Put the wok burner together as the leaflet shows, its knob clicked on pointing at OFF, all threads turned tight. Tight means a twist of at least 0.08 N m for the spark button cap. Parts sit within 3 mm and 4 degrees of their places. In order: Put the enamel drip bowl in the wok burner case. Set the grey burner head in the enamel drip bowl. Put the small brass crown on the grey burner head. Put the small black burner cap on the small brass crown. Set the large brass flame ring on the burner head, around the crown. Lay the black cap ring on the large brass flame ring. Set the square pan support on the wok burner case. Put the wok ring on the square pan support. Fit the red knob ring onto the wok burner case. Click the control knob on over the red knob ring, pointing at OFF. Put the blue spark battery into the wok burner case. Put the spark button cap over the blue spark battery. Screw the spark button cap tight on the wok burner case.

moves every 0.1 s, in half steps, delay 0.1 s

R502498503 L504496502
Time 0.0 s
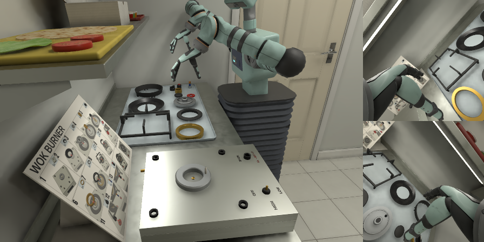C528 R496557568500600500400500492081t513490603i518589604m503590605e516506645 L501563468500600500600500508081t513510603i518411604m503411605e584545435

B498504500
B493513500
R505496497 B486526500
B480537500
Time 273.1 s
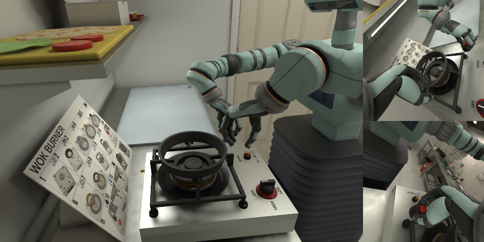C528 R539592406499600500581500441024t514521604i520557605m505557605e554557480 L535568354499600500588501452022t513478604i520444605m505444605e624530313

B475521501
B486511501
Rt500515496i499491498m500493498
hold
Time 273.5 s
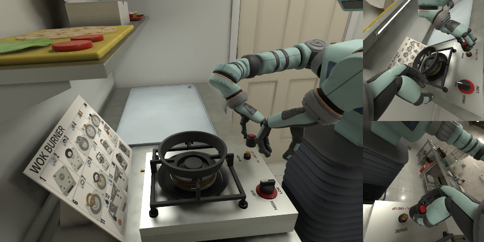C528 R549593399499600500581501442024t514521604i520557605m505557605e562557475 L545569347499600500588501453022t513478604i520444605m505444605e631531309

hold
hold
hold
hold
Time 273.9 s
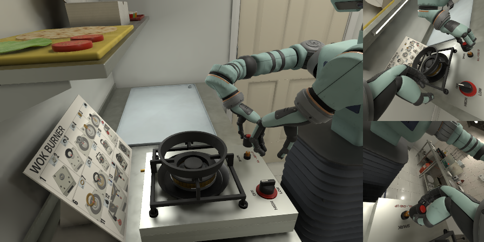C528 R547593400500600500581500442024t513521604i520557605m506558605e561557475 L543569348500600500588500452022t513478604i520444605m505444605e632531309

hold
hold
hold
hold
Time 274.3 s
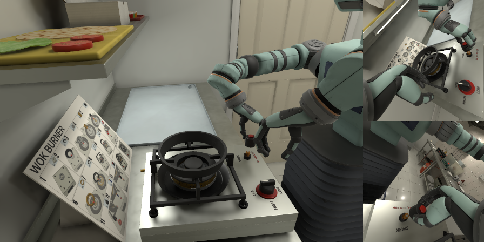C528 R548593400500600500581500442024t513521604i520557605m506558605e561557475 L544569348500600500588500452022t513478604i520444605m505444605e631531309

hold
R504498502
R501508506
R499520510
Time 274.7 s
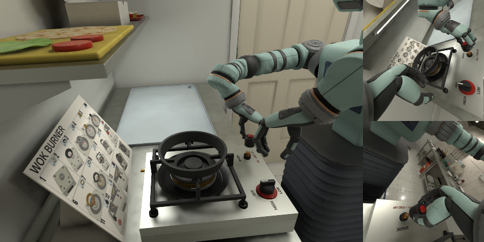C528 R548593400500600500581500442024t513521604i520557605m506558605e561558475 L544569348499600500588500452022t513478604i520444605m505444605e632531309

R499528510
R500530507
R502524503
R503514501
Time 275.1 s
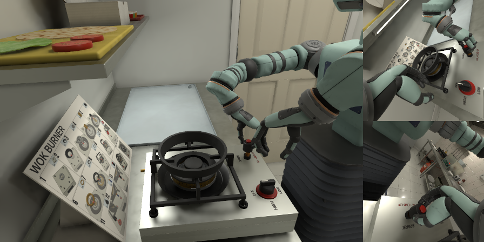C528 R547600401500600500581500442024t513521604i520557605m506558605e562562476 L544569348500600500588500452022t513478604i520444605m505444605e632531309

R504506502
R502500503
hold
hold
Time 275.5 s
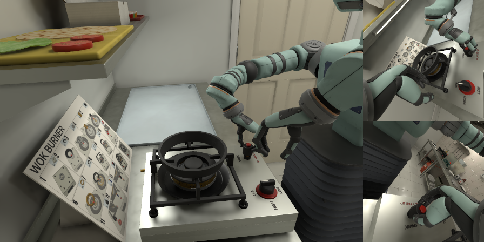C528 R547602401500600500581500442024t513521604i520557605m506558605e562563476 L544569348499600500588500452022t513478604i520444605m505444605e632531309

hold
R504498502
hold
hold
hold
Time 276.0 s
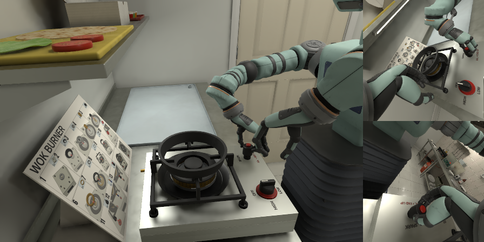C528 R547602401500600500581500442024t513521604i520557605m506558605e562563476 L544569348499600500588500452022t513478604i520444605m505444605e632531309

hold
R503498501
hold
R504500502
R504502502
R504504502
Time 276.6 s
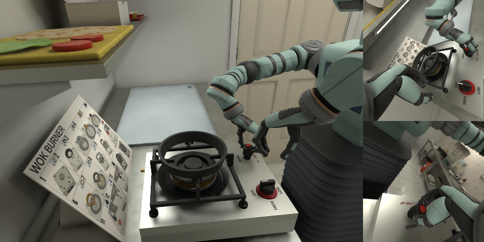C528 R548603401500600500581500442024t513521604i520557605m506558605e562563476 L544569348499600500588500452022t513478604i520444605m505444605e632531309

R502508503
R502508503
R503504501
R503500501
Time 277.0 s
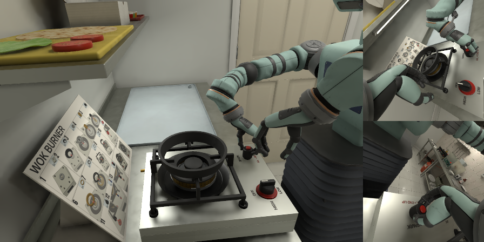C528 R547605401500600500581500442024t513521604i520557605m506557605e562564476 L544569348499600500588500452022t513478604i520444605m505444605e632531309

hold
hold
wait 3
R502500503500546500500
R502500503500594500500t502514496i499493498m499494498
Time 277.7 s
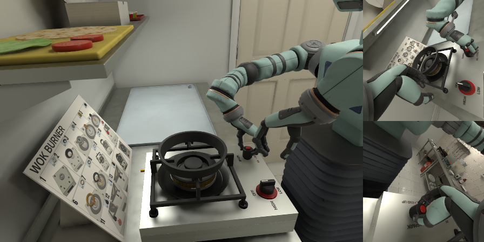C528 R547605401500600500572500431024t513521604i520557605m506557605e561565480 L544569348499600500588500452022t513478604i520444605m505444605e632531309

R502500503500608500500i499494499
R502500503498610501500t501513497m500495499
R502500503498610501500
R501500502497610499500t501512497
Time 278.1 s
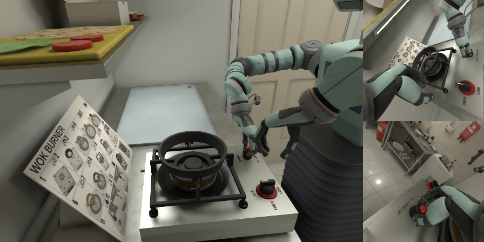C528 R547605401499600501497501400024t514521604i521558605m505558605e559561496 L544569348499600500588500452022t513478604i520444605m505444605e632531309

R503500501497610499500
R504500502500610500500
R502500503500610500500
R501500502498610501500t501511497
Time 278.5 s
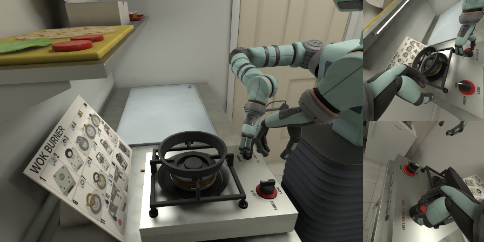C528 R548605401501600501424501435024t514521604i521558605m505558605e559551490 L544569348500600500588500452022t513478604i520444605m505444605e632531309

R501500502498610501500
R502500503501610502500
R502500503503610501500
R502500503501602502500
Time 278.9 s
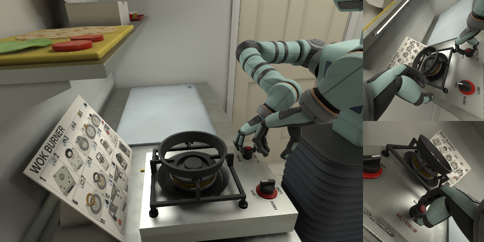C528 R547605401501600500401501513024t514520604i521557605m506557605e563541470 L544569348500600500588500452022t513478604i520444605m505444605e631531309

R502498503501564502500
hold
R502500503500504500500
hold
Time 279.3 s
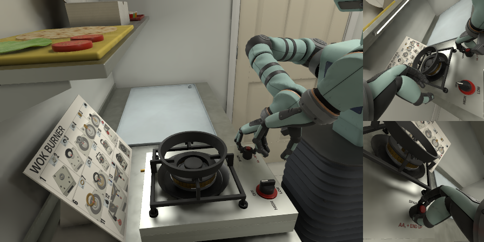C528 R547605401500600500408500540024t514520604i521557605m506557605e567538463 L544569348500600500588500452022t513478604i520444605m505444605e631531309

R502496503
hold
hold
hold
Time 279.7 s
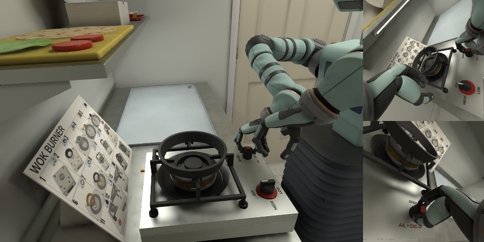C528 R547605401500600500408500540027t514519604i521558605m506558605e567538463 L544569348499600500588500452022t513478604i520444605m505444605e631531309

Rt500510498i499495499m500496499
Rt500504499i500498499m500498499
Rt500499500i500501500m500501500
Rt500499500i500501500
Rt500499500i500502500m500502500
Rt500498500i500502500m500503500
Rt500496500i500504500m500504500
hold
Rt499499500i499503500m500503500
Rt499500500
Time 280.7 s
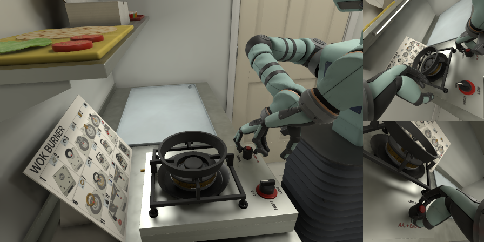C528 R547605401500600500408500540035t514515604i521563605m506563605e567538463 L544569348499600500588500452022t513478604i520444605m505444605e631531309

R501498502500496500500
R503498501500462500500
R504500502500418500500
R503500505500396500500
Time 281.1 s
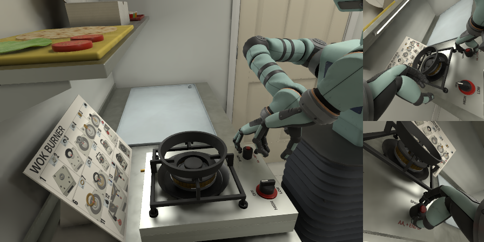C528 R548605401500600501400500510036t513515604i520563605m506564605e563541471 L544569348499600500588500452022t513478604i520444605m505444605e631531309

R500498504498392501500
R502498503497392499500
R503498501500390500500
R501496502500390500500
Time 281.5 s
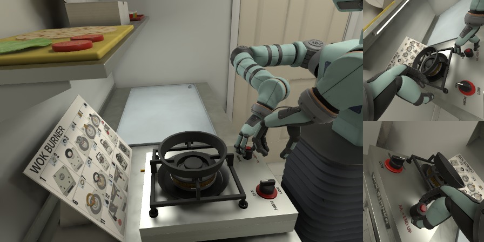C528 R548605401500600501426501433036t513515604i520563605m506564605e559553491 L544569348499600500588500452022t513478604i520444605m505444605e632531309

R501496502499390498500
R501496502497390499500
R499496503497392499500
R501498502499392498500
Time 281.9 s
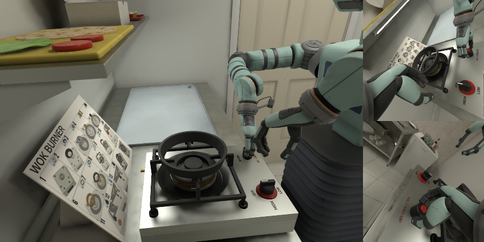C528 R547605401499600501499501400036t513515604i520563605m506564605e559561496 L544569348499600500588500452022t513478604i520444605m505444605e632531309

R503498501499390498500
R503496501497390499500
R503496501498394501500
R504496502498428501500
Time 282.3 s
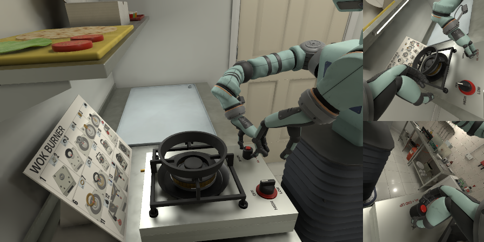C528 R547605401500600500573500432036t513515604i520563605m506564605e561565480 L544569348500600500588500452022t513478604i520444605m505444605e632531309

R504496502500470500500
R502496503501494502500
hold
R502498503t500501500i500498500m500498500
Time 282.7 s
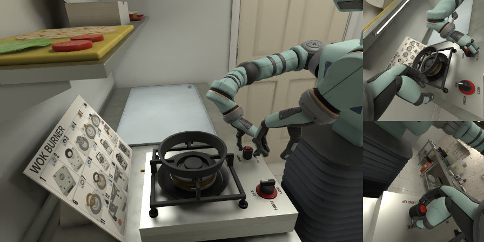C528 R547605401500600499581500442036t513515604i520563605m506564605e562564476 L544569348499600500588500452022t513478604i520444605m505444605e632531309

Rt500505500i500495500m500495500
Ri500495500m500495500
Ri500495500m500495500
Rt499499500i500494500m500495500
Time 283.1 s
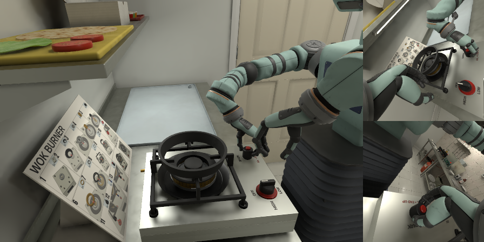C528 R547605401500600500581500442027t513518604i520558606m506558606e562564476 L544569348500600500588500452022t513478604i520444605m505444605e632531309

Ri500497500m500494500
Rt500504499i500498499m500498499
Rt501510498i499497498m500497498
R500496504500504500500t501512498i499496499m500497498
R502496503500538500500m500496498
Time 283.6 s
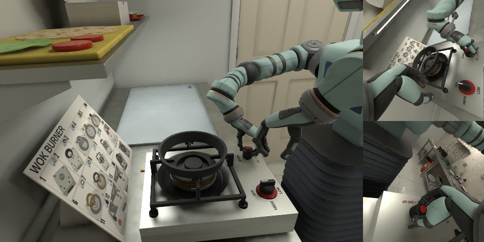C528 R547605401500600500581500441025t513520604i520557605m506558605e562564476 L544569348500600500588500452022t513478604i520444605m505444605e632531309

R502496503500582500500i500494499m499494498
R502496503500604500500t500510498
R502498503498608501500t500511498i499493498
R502498503498608501500
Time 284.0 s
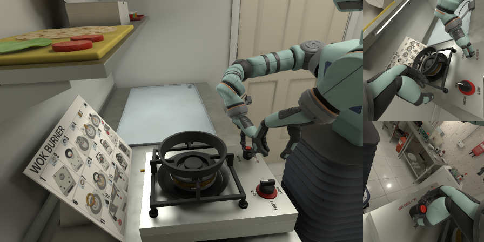C528 R547605401499600501522501403025t513520604i520557605m505558605e559563493 L544569348499600500588500452022t513478604i520444605m505444605e632531309

R502498503497610499500t501510498m500493498
R501498502497610499500
R501498502500608500500
R502496503500610500500
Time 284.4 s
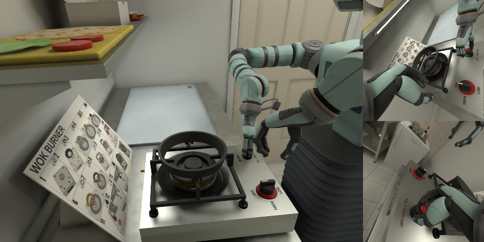C528 R548605401501600501443501418024t513520604i520557605m505558605e558552494 L544569348500600500588500452022t513478604i520444605m505444605e632531309

R502496503500610500500
R502498503501610502500
R502498503502610503500
R502496503502610503500
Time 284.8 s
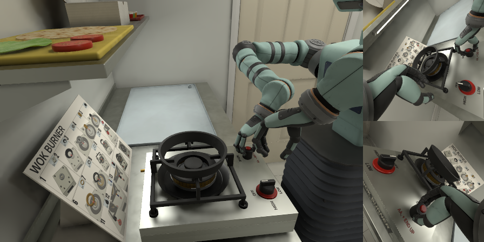C528 R547606401501600500401501487024t513520604i520557605m505558605e561543477 L544569348500600500588500452022t513478604i520444605m505444605e632531309

R502496503501608502500
R502496503501574502500
hold
R502496503
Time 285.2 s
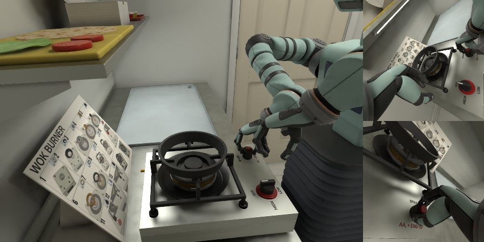C528 R547606401500600500408500540024t513520604i520557605m505557605e567537463 L544569348500600500588500452022t513478604i520444605m505444605e631531309

R502496503500500500500
Rt501510498i499495499m500495498
Rt500504499i500498499m500498499
Rt500499500i500501500m500501500
Rt500499500i500501500m500501500
Rt500498500i500502500m500502500
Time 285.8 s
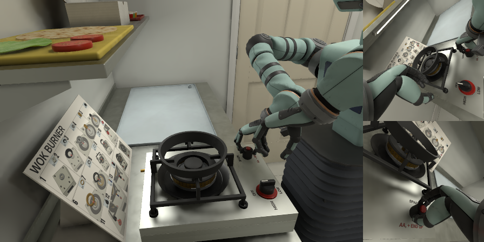C528 R547605401500600500408500540029t513518604i520559605m505560605e568537463 L544569348499600500588500452022t513478604i520444605m505444605e631531309

Rt500498500i500502500m500502500
Rt500496500i500504500m500504500
Rt500497500m500504500
Ri500503500
hold
R504496502500498500500
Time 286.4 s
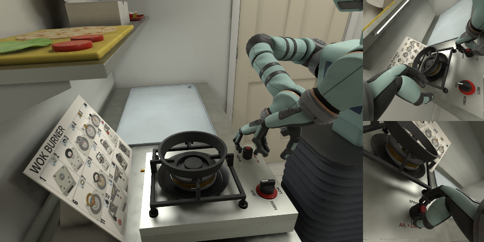C528 R547605401500600500408500540036t513515604i520563605m505564606e568537462 L544569348499600500588500452022t513478604i520444605m505444605e631531309

R504498502500462500500
R501498502500418500500
R500496504500396500500
R500496504500392500500
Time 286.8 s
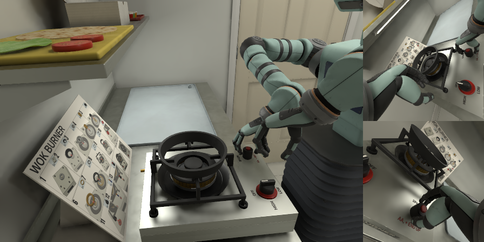C528 R548605401500600501401501490036t513515604i520563605m505564606e562543476 L544569348499600500588500452022t513478604i520444605m505444605e631531309

R502498503498392501500
R503498501497390499500
R503498501500390500500
R501496502500390500500
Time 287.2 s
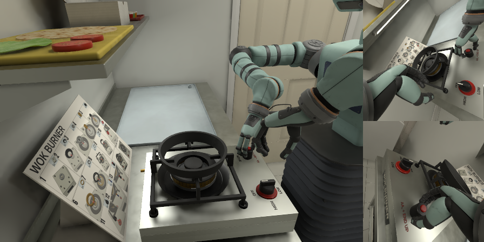C528 R548606401500600501441501419036t513515604i520563605m505564606e558553494 L544569348499600500588500452022t513478604i520444605m505444605e632531309

R501496502497390499500
R501496502497390499500
R499496503499390498500
R501496502499390498500
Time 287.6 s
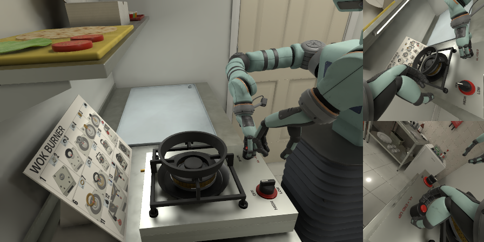C528 R547606401500600501520501402036t513515604i520563605m505564606e559561494 L544569348499600500588500452022t513478604i520444605m505444605e632531309

R503496501497390499500
R504496500498394501500
R504496500498428501500
R504496502500472500500
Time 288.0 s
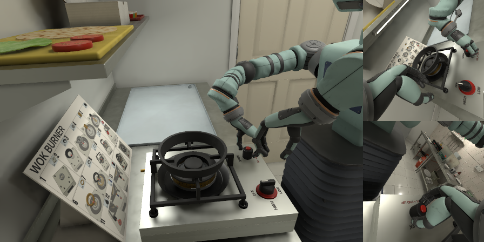C528 R547605401500600499580499440036t513515604i520563605m505564606e562564477 L544569348500600500588500452022t513478604i520444605m505444605e632531309

hold
R503498505501500502500
Rt499502500i500498500m500498500
Rt499506500i500495500m500494500
